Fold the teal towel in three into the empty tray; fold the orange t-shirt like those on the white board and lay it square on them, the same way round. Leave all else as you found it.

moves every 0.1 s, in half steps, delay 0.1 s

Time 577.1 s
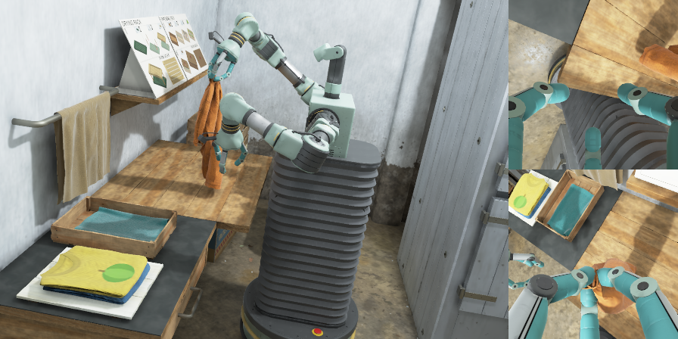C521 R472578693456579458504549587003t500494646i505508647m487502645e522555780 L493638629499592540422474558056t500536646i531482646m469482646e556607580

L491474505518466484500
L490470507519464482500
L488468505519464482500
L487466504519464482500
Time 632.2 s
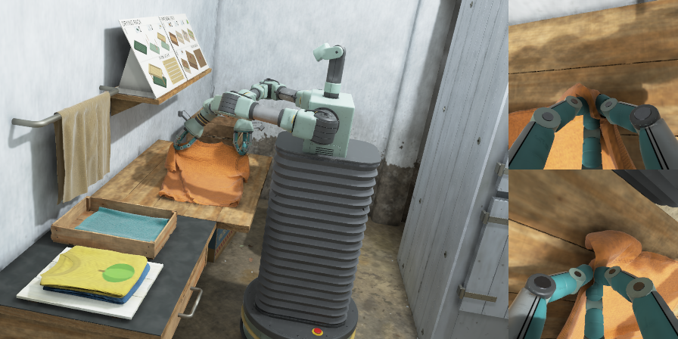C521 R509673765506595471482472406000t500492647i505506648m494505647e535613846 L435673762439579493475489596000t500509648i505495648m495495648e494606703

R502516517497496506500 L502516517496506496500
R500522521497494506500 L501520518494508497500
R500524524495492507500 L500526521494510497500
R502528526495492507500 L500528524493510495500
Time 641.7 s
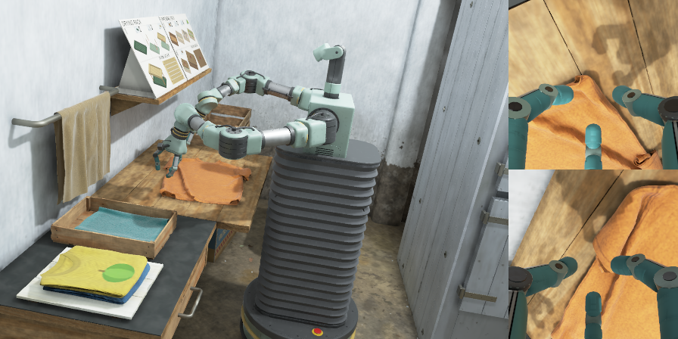C521 R436669753454589497589546498037t500475647i524514646m477514646e509600807 L436672680473596504404473502045t500531647i527484647m473485646e499619625

R477526505500502492500t500507498i492495497m509495497 L501526516500498492500
R476530506500502492500t500502499i498499499m502499499 L502530514499498490500
R476532506499502490500t500499501i500500501m500500501 L501532513500496492500
R477534507499502490500t500496501 L501532513499496490500
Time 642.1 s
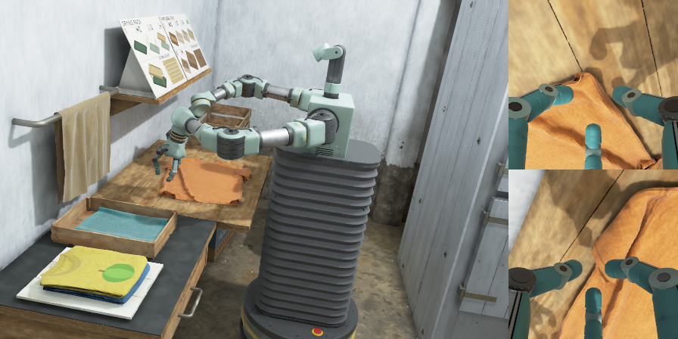C521 R431675754459591497591541496030t500477646i520511645m480512646e507605802 L436678682479598503402479501045t500531647i527484647m473485646e497621629

R478534506499502490500m498501501 L501532510498496491500
R481534506499502490500t500499500 L502530509498498491500
R484534506499502487500 L503530506499498490500
R487532506499504484500 L501526504501498489500
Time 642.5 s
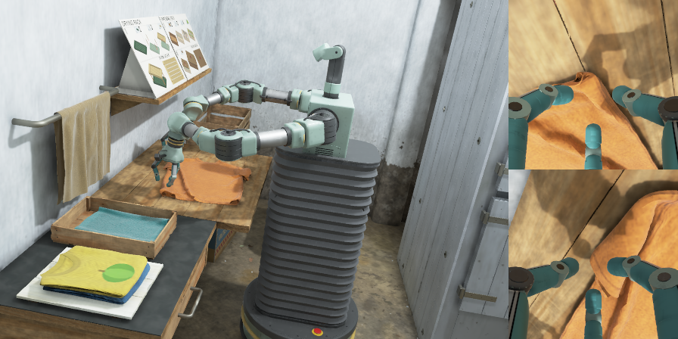C521 R427682755466594497594534495034t500475646i522512647m479513647e505611796 L436684684484599502401484499045t500531647i527484647m473485646e496624633

R488532505501504483500 L498524504499498487500
R491528505499504484500 L497520503498500489500
R494524505501504486500 L499518501498500489500
R497518506501502489500 L499514501499500490500
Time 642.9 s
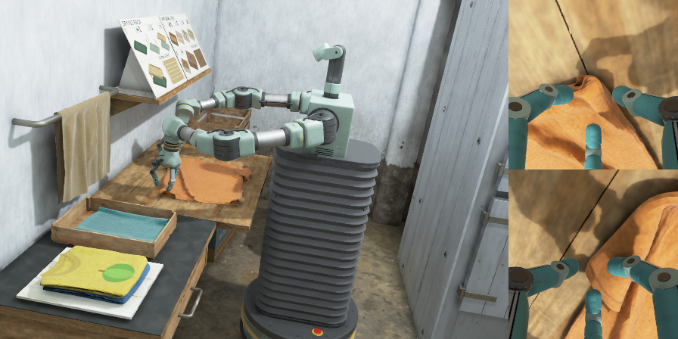C521 R425687756474597497596525493034t500475646i522512647m479513647e504615787 L435688684491600501400491499045t500531647i527484647m473485646e494625636

R500514503500502492500 L500510500499500493500
L501504501499500496500
hold
hold
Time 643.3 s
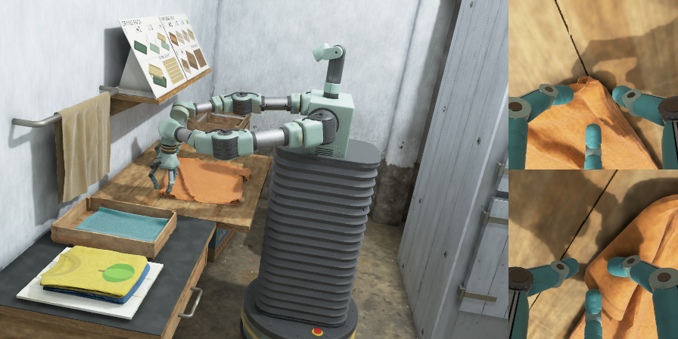C521 R424690756480598498598520492034t500475646i522512647m479513647e503619777 L435691684496600501400496499045t500531647i527484647m473485646e493626640

R508496503
hold
hold
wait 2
L503496503
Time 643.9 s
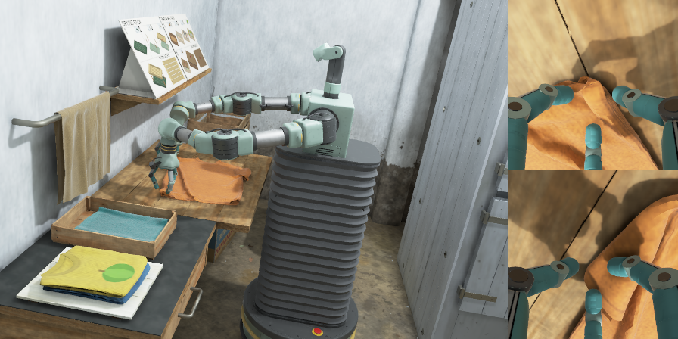C521 R424690756479598498598520492034t500475646i522512647m479513647e503619778 L435691684496600501400496499045t500531647i527484647m473485646e493626640

hold
L504496504
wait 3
R507502502 L503502503
R510508502 L503508503
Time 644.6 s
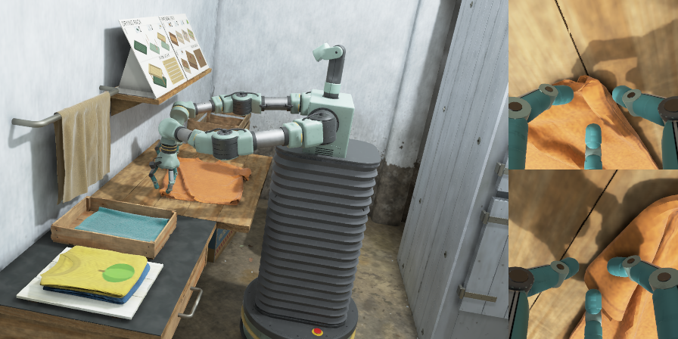C521 R424690756479598498598520492034t500475646i522512647m479513647e503619777 L435691684496600501400496499045t500531647i527484647m473485646e493626640

R511514501 L503514506
R510516502 L503516506
R510516502 L502516509
R510514502 L503514506
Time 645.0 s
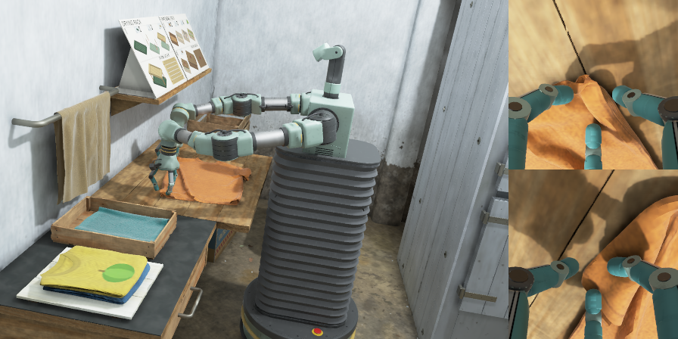C521 R424693756479598498598520492034t500475646i522512647m479513647e503621777 L435693685496600501400496499045t500531647i527484647m473485646e493627641

R510508502500500500500 L504508504
hold
hold
hold
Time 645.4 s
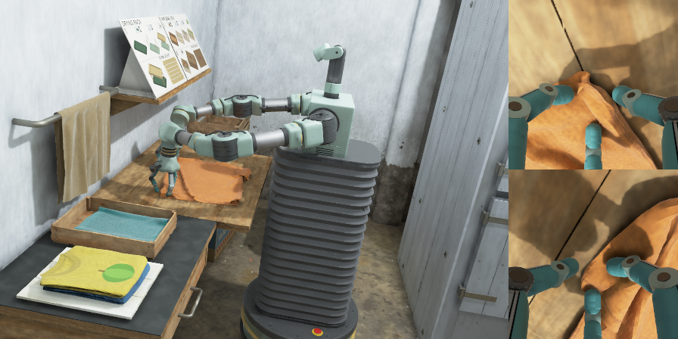C521 R424694756479598498598520492033t500475646i521511646m478511646e504622776 L435695685496600500400496499045t500531647i527485646m473485646e493628642

Rt500504500i497499500m503499500 Lt500496500i497501500m503502500
Rt500505500i496499500m504499500 Lt500495500i496502500m504502500
Rt500505500 Lt500495500m504502500
Rt500505500i497499501m504499501 L501502501t500495500i496502500m504502500
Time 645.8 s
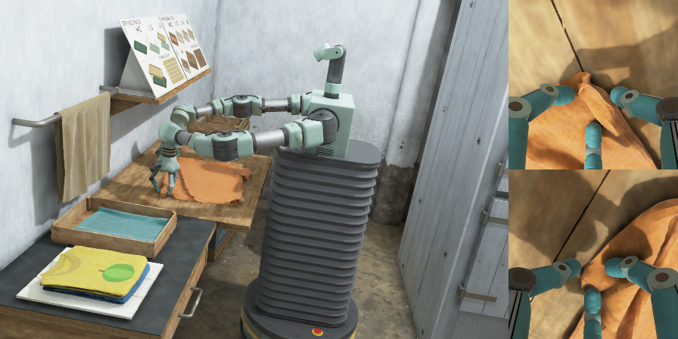C521 R425695756480598498598520492027t500479646i518510646m481510646e504622776 L435695685496600500400496499039t500527647i525486646m476486646e493628642

Rt500505500i497499501 Lt500495500m504502500
Rt500505500i497499500m504499500 Lt500495500i497501501m504502500
Rt500505500i496498500m505498500 Lt500495500i497501501m504502500
Rt500505500i496498500 Lt500495500i497501501m504502500
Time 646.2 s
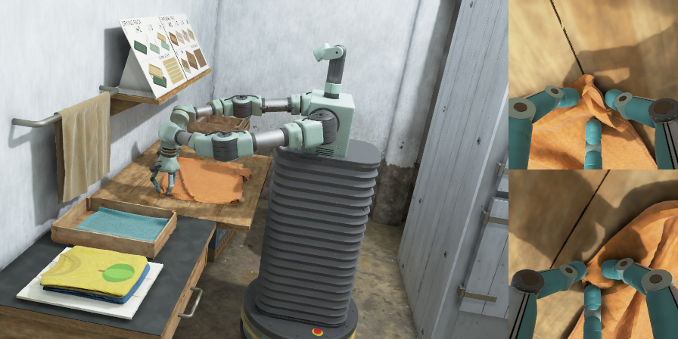C521 R425695756480598498598520492019t500484646i516508646m484508646e504622776 L435695686496600500400496499031t500521647i522488646m479488646e493628642

Rt500505500i496498500m504499500 Lt500495500i496502501m504502500
Rt500505500i496498500m504498500 Lt500495500m504502500
Rt500505500i496498500m504499500 Lt500495500i496502500m505502500
Rt500505500i496498500m504499500 Lt500495500i496502500m505503500
